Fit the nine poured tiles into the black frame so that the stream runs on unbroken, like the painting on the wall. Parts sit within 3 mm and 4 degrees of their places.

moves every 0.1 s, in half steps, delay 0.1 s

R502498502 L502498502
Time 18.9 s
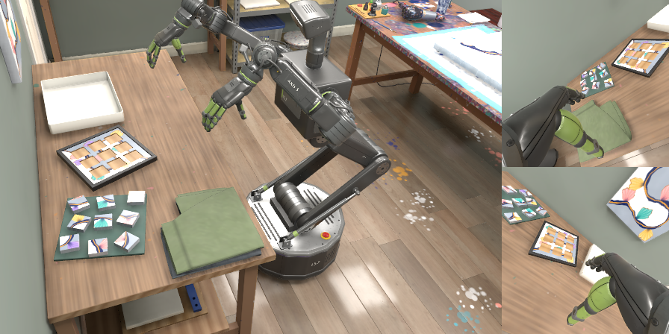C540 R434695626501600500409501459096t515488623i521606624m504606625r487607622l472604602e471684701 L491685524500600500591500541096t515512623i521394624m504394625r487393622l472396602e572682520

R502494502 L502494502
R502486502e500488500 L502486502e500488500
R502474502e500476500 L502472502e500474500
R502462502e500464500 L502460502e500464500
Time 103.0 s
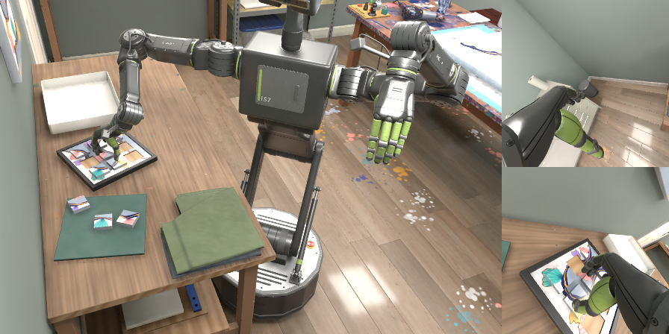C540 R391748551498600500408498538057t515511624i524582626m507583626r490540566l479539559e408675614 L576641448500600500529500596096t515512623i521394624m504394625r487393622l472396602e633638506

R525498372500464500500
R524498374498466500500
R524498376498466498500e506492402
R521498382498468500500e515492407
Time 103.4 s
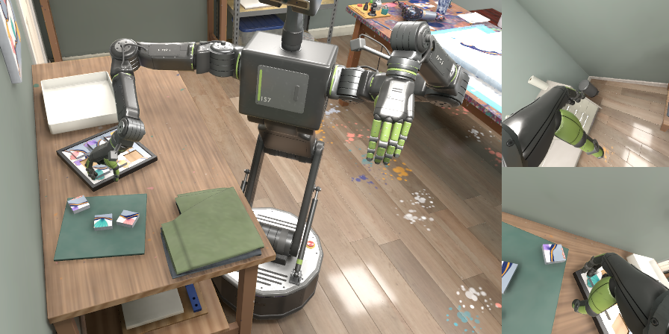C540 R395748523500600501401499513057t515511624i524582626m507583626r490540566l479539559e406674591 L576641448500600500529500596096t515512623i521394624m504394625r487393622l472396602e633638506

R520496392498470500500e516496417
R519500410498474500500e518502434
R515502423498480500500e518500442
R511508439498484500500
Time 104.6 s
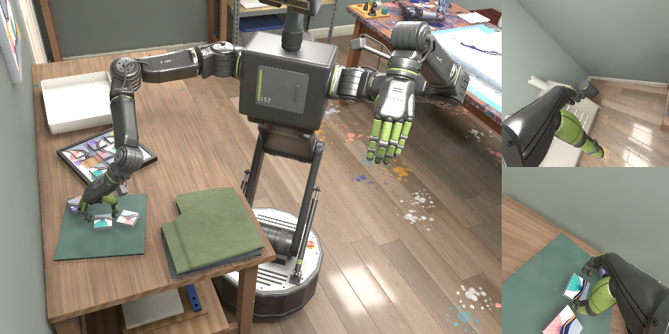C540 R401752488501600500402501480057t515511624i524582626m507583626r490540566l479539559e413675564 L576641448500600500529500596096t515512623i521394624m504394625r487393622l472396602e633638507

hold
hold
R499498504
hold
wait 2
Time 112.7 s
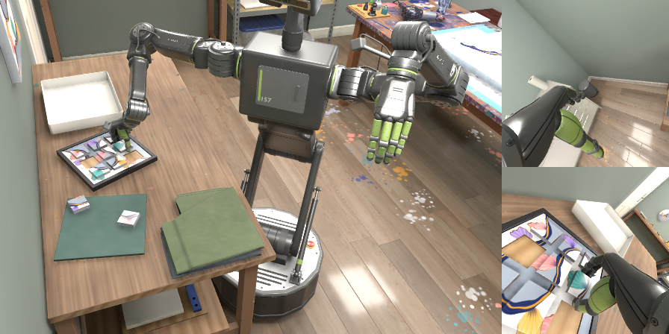C540 R396757582501600502429499570052t516513624i524580625m506578624r489543556l478542551e415676631 L577641448500600500529500596096t515512623i521394624m504394625r487393622l472396602e633638506

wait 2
Rm500503501
R502498500
R502496500m500504501
R500494500
R500490500
R500482500
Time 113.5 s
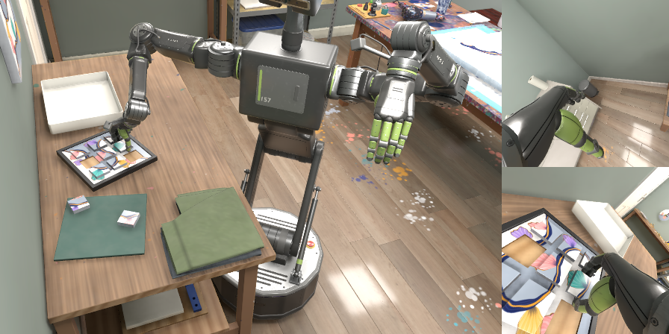C540 R396757582501600502429499570053t516512624i524581625m506581625r489543556l478542551e415676631 L576641448500600500529500596096t515512623i521394624m504394625r487393622l472396602e633638506

R502476500m500499500r500499502l500499501
R502470500r500499504l500499502
R499466492l501498505
R501470466500496500500r500499506l501499503
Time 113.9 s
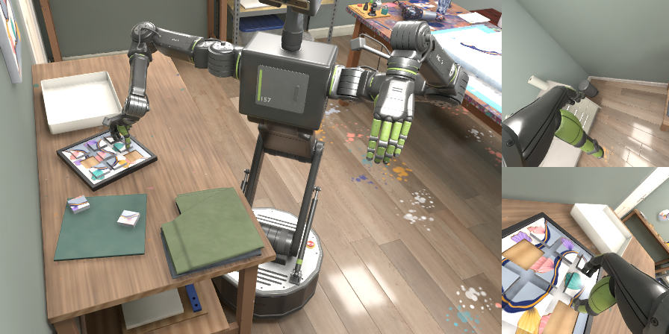C540 R396752582501600501429500570054t516512624i524581625m506581625r490542558l477541552e416676634 L576641448500600500529500596096t515512623i521394624m504394625r487393622l472396602e633638506

R501476436500490500500l501499505
R503486408500486500500r500499505l501499504
R505494394500484500500t499500500r500500502l501499503
R507498380498480500500r500500502
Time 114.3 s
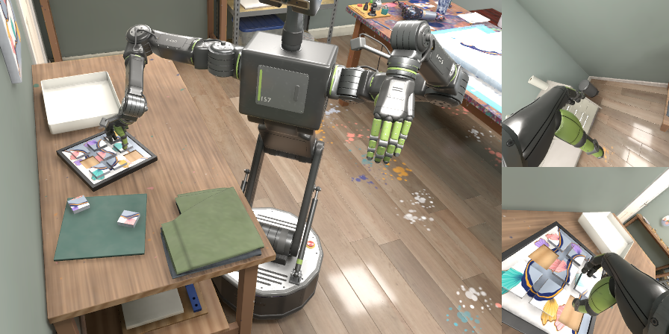C540 R396747569501600501425500566054t516512624i524581625m506581625r490540564l478539558e411676624 L576641449500600500529500596096t515512623i521394624m504394625r487393622l472396602e633638506

R512500372498478500500l500500501e479488380 Le500498500
R521498372498478500500
R526496372498478502500
R536500374498478502500
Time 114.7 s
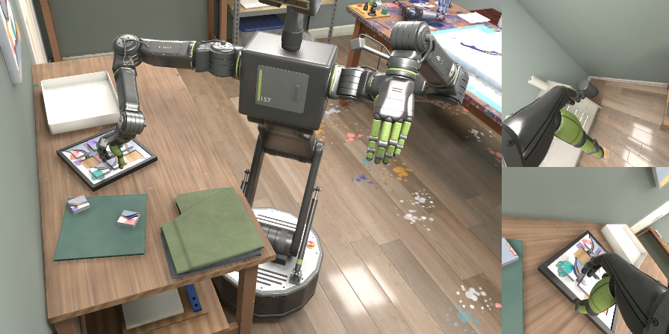C540 R398748542501600501415501553054t515512624i524581625m506581625r490540566l478539559e406673598 L576641448500600500529500596096t515512623i521394624m504394625r487393622l472396602e633638506

R544498377498478502500
R549498386498478500500
R552500394498478500500e530498403
R551500410498482500500e533498414
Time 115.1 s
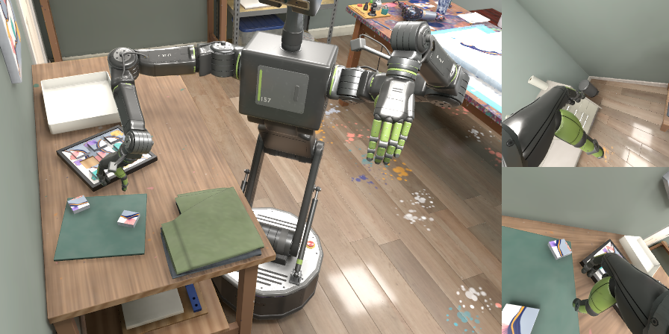C540 R406748515501600501408500539054t515512624i524581625m506581625r490540566l478539559e409673574 L576641448500600500529500596096t515512623i521394624m504394625r487393622l472396602e633638507

R547500424498484502500e533500426
R539504439498486502500
R531510452498490500500
R521514469498494500500
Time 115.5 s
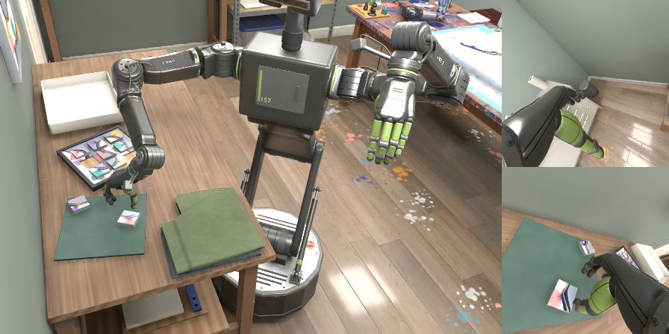C540 R416749497500600500404500527054t515512624i524581625m506581625r490540566l478539559e416673558 L577641448500600500529500596096t515512623i521394624m504394625r487393622l472396602e633638507

R512516484500496500500
R505510497
hold
hold
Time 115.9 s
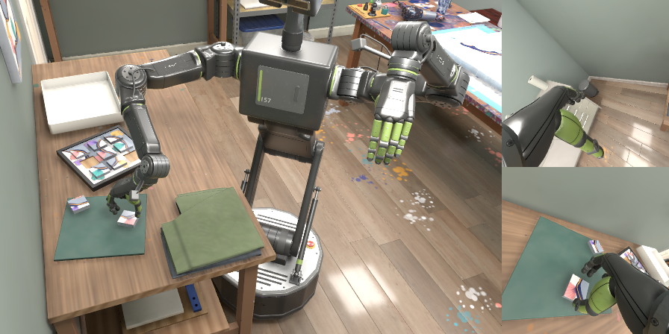C540 R419752492500600500403500524054t515512624i524581625m506581625r490540566l478539559e419675553 L577641448500600500529500596096t515512623i521394624m504394625r487393622l472396602e633638507

R500498502
hold
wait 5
R499498504
hold
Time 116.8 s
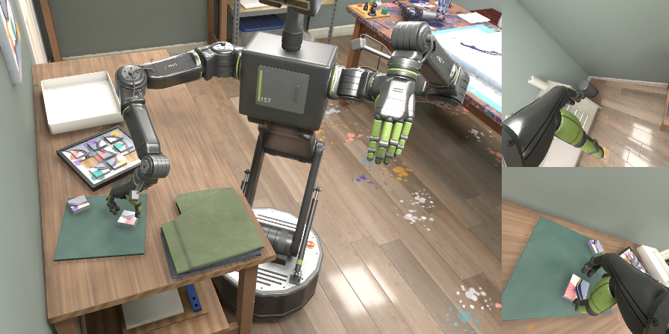C540 R419752492500600500403500524054t515512624i524581625m506581625r490540566l478539559e419675553 L577641448500600500529500596096t515512623i521394624m504394625r487393622l472396602e633638507

hold
hold
R504504503500494500500t500498500i500502500m500502500
R506512503500490500500
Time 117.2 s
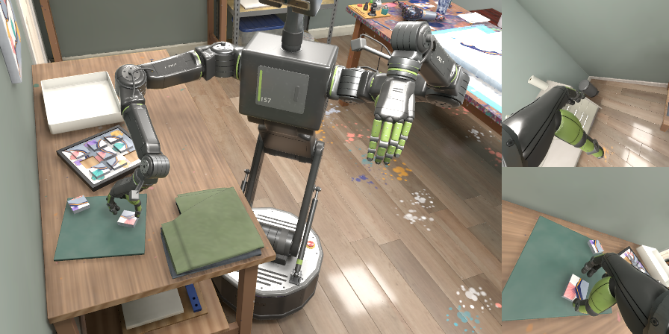C540 R419752493500600500403500524054t515512624i524581625m506581625r490540566l478539559e419675553 L577641448500600500529500596096t515512623i521394624m504394625r487393622l472396602e633638507

R503520505
R501520504
R500516502
R500512500
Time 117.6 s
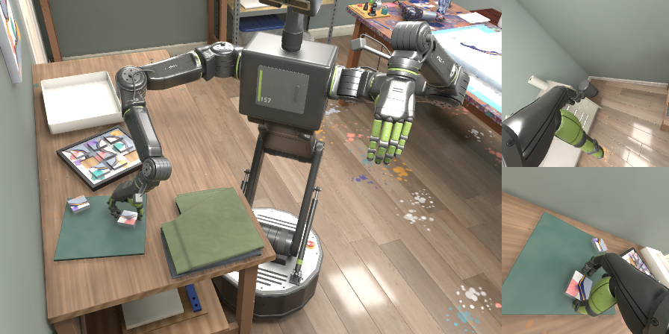C540 R419757493500600500402500520057t515511624i524583625m506583625r490540566l478539559e419677553 L577641448500600500529500596096t515512623i521394624m504394625r487393622l472396602e633638507

hold
hold
hold
Rt500505500i500495500m500495500
hold
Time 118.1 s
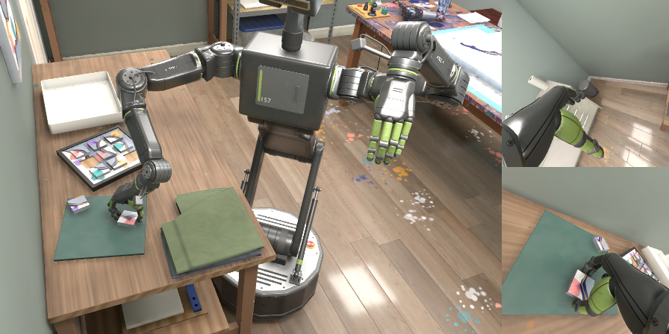C540 R419758493500600500402500520057t515511624i524582625m506583625r490540566l478539559e419677553 L577641448500600500529500596096t515512623i521394624m504394625r487393622l472396602e633638507

Rt500502500i500499500m500499500
Rt501509499i499497499m500497499r500500499l501500499
Rt501519497i499492499m500492498r500500497l501500497
Rt502525495i499488498m500489497
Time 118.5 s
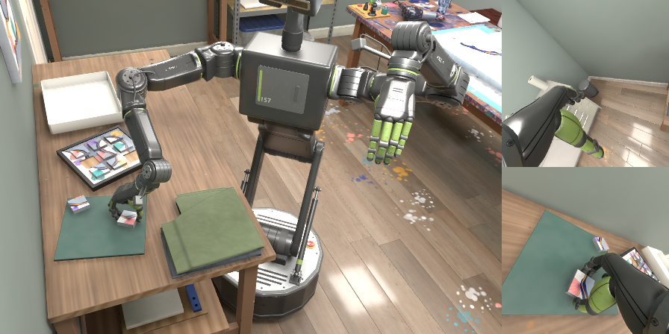C540 R419758493500600500402500520049t515515624i524579625m506579625r490540566l479539559e419677553 L577641448500600500529500596096t515512623i521394624m504394625r487393622l472396602e633638507

R500492502t501521496i499489499m500490498r500500497l501500497
R500484502t501518497r500500497
R499472504t501515498i499491499m499492499l501501498
R499460510498502500500t501512498i500493499m499494499r500500497l500500498
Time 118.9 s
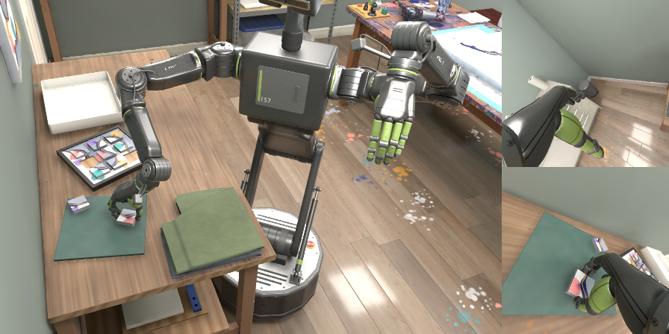C540 R419756493500600500402500520047t515516624i523578625m507579625r490540562l479539555e419677553 L577641448500600500529500596096t515512623i521394624m504394625r487393622l472396602e633638507

R492456527498506500500t501510499i500495500m500495500l500500498
R484464552500512500500t500508500i500496500m500496500r500501497l500500498
R475476577500520500500t500507500l500501498
R470488597500524500500t500506499i500497499m500497499l500501499
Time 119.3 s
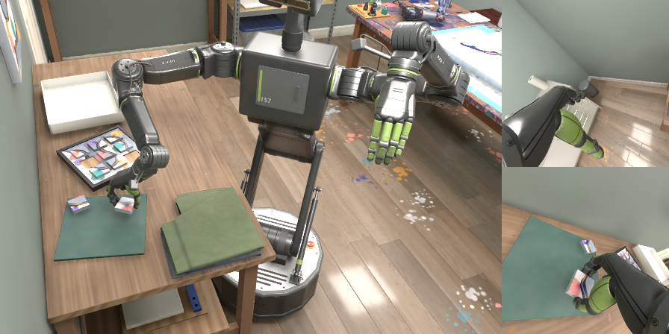C540 R417748501500600499403500526049t515515625i524579626m506579626r490541558l479540553e415673559 L577641448500600500529500596096t515512623i521394624m504394625r487393622l472396602e633638507

R470494611500526500500t500505499i500497500r500501500l500501500
R470496623502530500500i500498500m500498499r500501501l500500501
R474498628502530500500t501507499i500497500m500497499l500500502
R479498632500530500500t501509499i499495499m500496499l500500501
